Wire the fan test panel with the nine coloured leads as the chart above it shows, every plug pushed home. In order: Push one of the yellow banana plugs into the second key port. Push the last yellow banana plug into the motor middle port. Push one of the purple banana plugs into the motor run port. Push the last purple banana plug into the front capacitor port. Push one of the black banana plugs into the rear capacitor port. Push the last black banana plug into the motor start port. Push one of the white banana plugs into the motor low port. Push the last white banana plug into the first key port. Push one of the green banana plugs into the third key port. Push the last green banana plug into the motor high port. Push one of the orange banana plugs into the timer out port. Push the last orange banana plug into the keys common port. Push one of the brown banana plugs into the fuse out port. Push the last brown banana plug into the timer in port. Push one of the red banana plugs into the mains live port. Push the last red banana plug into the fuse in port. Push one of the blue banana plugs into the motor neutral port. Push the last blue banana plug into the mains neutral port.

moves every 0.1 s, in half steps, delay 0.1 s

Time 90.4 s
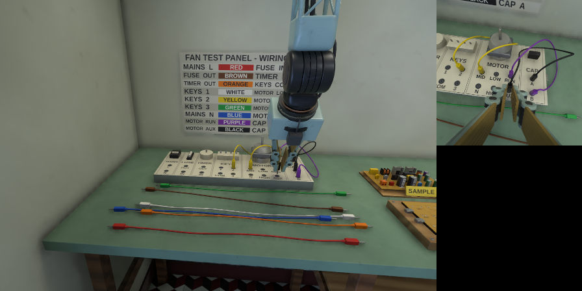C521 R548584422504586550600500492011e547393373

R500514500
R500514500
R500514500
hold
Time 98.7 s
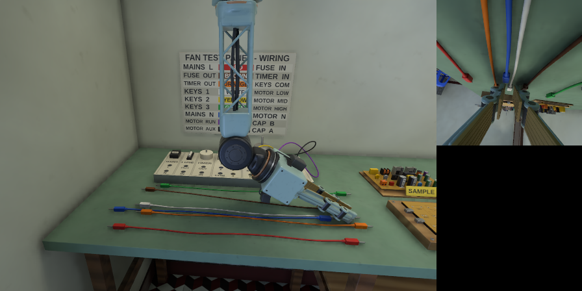C521 R583599384587549494507500600020e512439385

R500502500500500500490
R499502503500500500482
hold
hold
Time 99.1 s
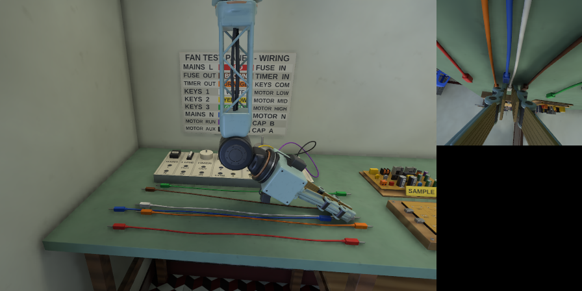C521 R583599384587550494507500600011e512439385

R500502500
hold
hold
R500486500
R498468501501502502500
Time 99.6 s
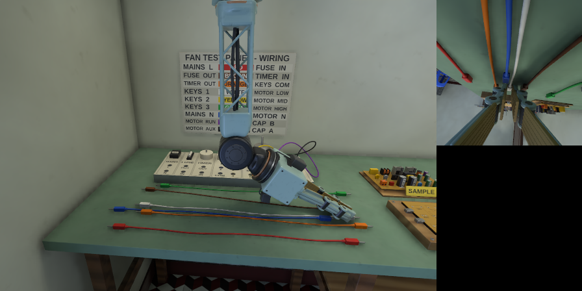C521 R583599384587550494507500600011e512439385

R494454501504510509500
R489454500510518518500
R483456501512524523500
R481458502513528525500
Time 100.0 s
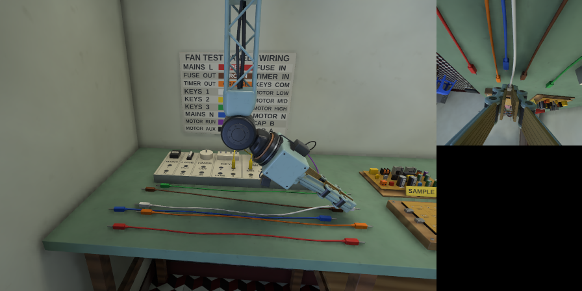C521 R582590384582557491514496599011e516427382

R479460502514528527500
R479462502516528526500
R477464501516528526500
R476466504516528526500
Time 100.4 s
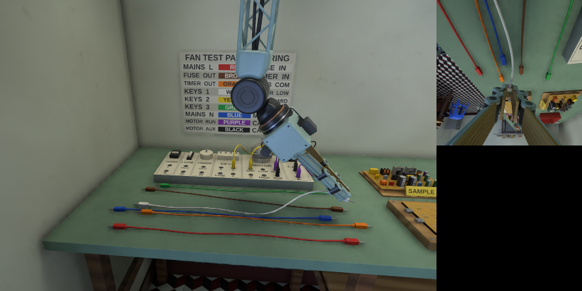C521 R577582384568572484534489593011e527408377

R476468506516526526500
R475468508516526528500
R474472511516526528500
R474474516516528528500
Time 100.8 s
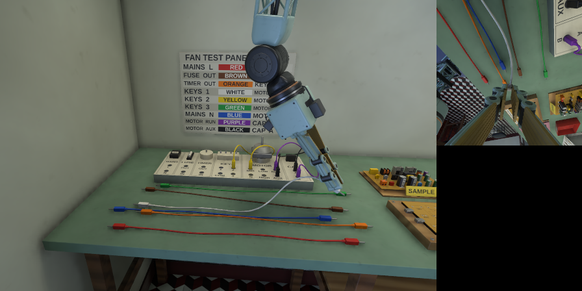C521 R572576386551584482552486584011e538393371

R474476520517528525500
R475478522517526525500
R474480524519526524500
R474482526519526524500
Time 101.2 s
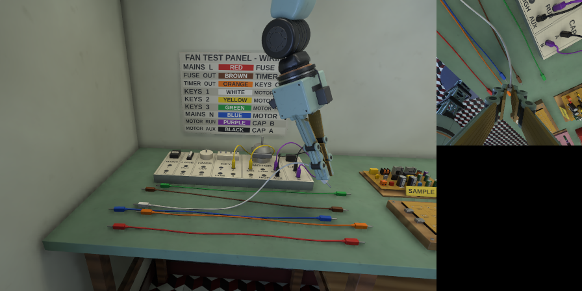C521 R567571390533593486569487571011e548382364

R471482530519526524500
R472484532519526524500
R473486533521528524500
R472488536523528523500
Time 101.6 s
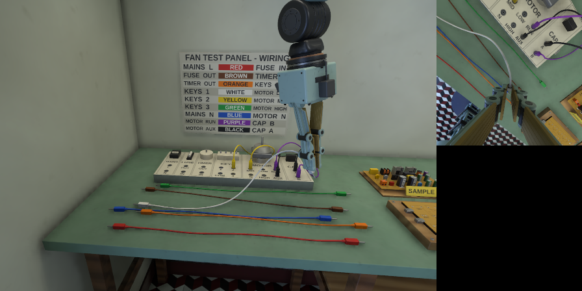C521 R561567396516599494583490555011e556374360

R471488539522526521500
R469490539522526521500
R468490542523526518500
R467488545527528517500
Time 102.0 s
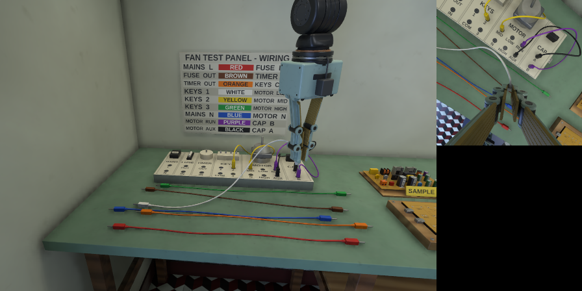C521 R555565403502600508593495537011e561370356

R466486547527528517500
R462486549528526514500
R459488552529524512500
R455494557532526508500
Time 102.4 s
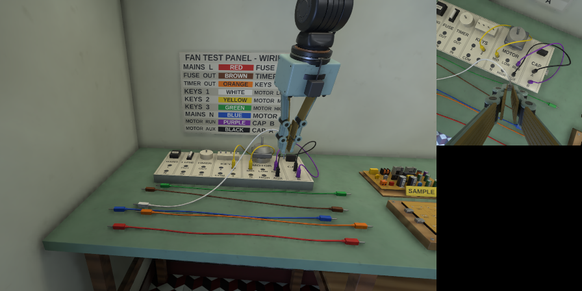C521 R548562414495596526598501518011e560368354

R457508562530526504500
R458528564529526503500
R470562548525524498500
R485586526519520494500
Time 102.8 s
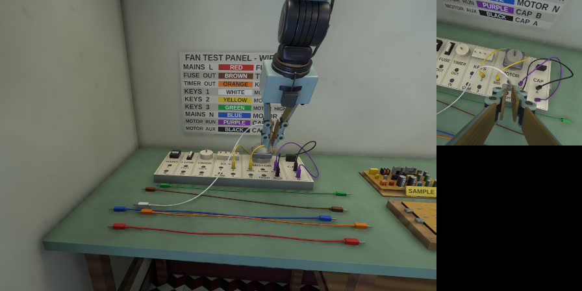C521 R539565426498590544600502499011e551373357

R495586509
R499570503
R501546513
R500530526
